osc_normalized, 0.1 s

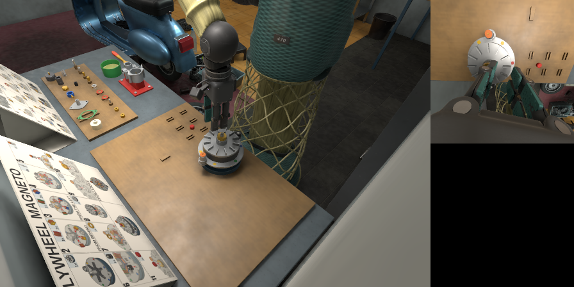R 624 -40 156, 0 0 -100, -57 -82 0, 31. Base. Camera 1115 208 655, -60 -30 -74, -48 88 3

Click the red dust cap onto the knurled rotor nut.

[-0.056, -0.117, -0.055, 0.003, -0.003, 0.272, 0.45, 0.000, 0.000, 0.000]
